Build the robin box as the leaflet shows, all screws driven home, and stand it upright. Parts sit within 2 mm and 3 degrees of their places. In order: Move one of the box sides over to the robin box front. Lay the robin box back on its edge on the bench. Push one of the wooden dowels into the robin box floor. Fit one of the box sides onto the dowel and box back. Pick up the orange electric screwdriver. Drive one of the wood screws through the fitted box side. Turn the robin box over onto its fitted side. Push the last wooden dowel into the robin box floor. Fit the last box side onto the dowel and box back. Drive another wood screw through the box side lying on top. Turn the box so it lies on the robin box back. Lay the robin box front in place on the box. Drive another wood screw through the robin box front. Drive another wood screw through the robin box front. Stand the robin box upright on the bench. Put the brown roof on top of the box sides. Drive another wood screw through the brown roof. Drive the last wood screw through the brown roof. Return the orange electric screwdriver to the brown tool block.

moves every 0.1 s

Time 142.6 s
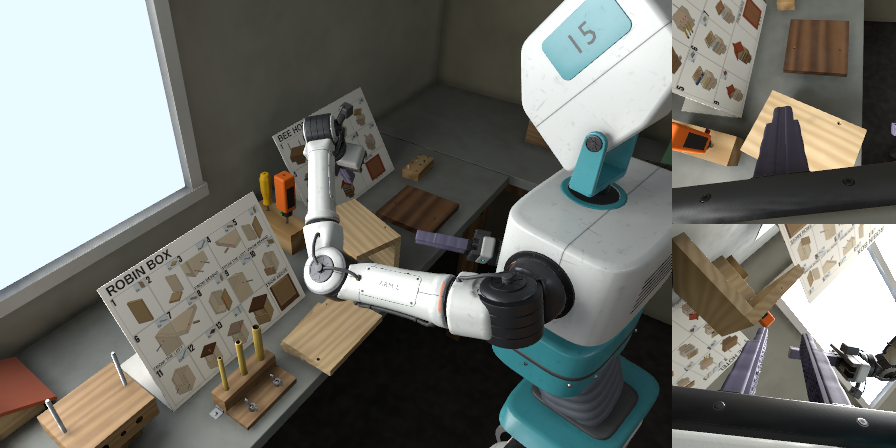C538 R545704502404492527486430430040e684712486 L506677527524579557592501460000e493663424

R508488502524495503500e510487518 L517467484
R507490502523493504500e506477544 L512477489
R506488502523491505500e501468557 L507486493
R506487502523488506500e497461559 L503493497
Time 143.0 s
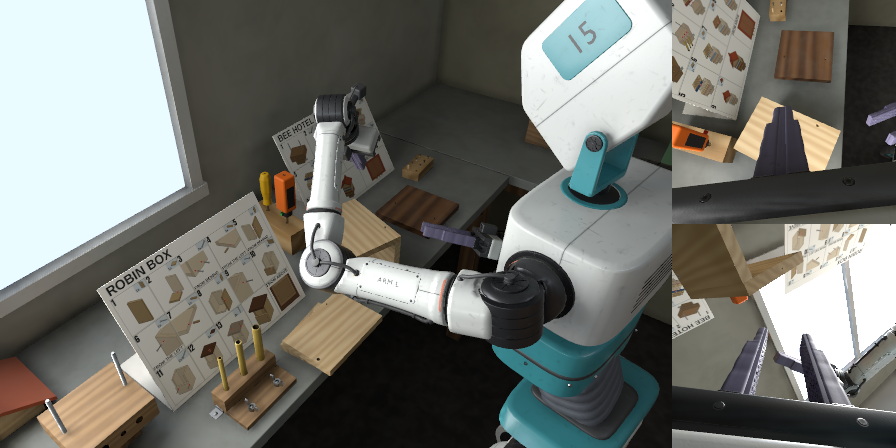C538 R548699502403480512497459409040e688703502 L512666521524579557592501460000e492658424

R506487503524485506500 L501499499
R506489503523483505500
R506490503522481504500
R505491504522480504500
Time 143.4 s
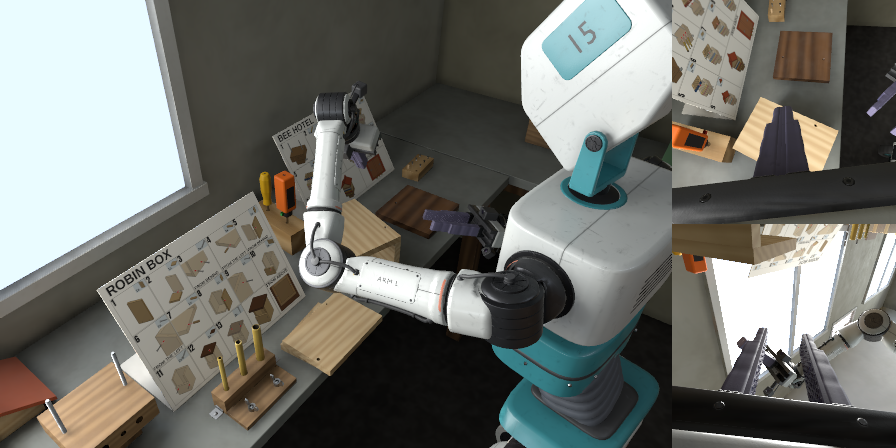C538 R551694504406474479523494403040e684684523 L512665521525579556592500460000e492658424

R505492506521479503506
R506494507520478501500
R506495508520478499518
R506496509520478498500
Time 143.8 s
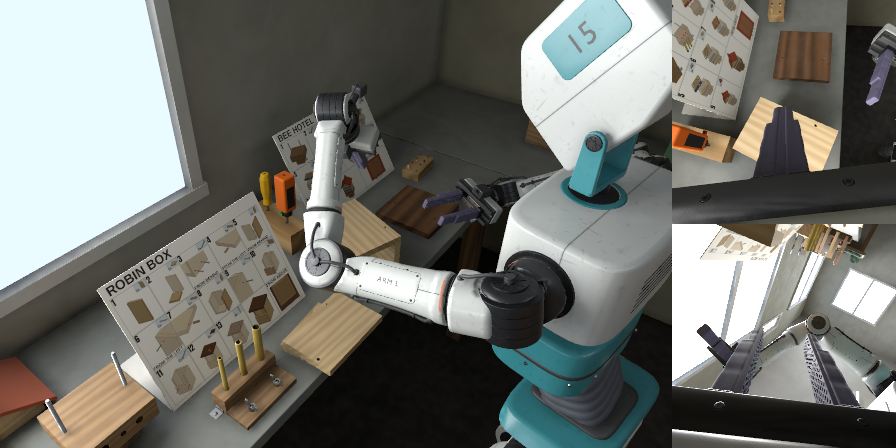C538 R554691507419485443553524419058e676672533 L512666521525579556592500460000e492658424

R507497511519478497509
R508497513519478495500
R508498514520478494500
R509498516521479493500
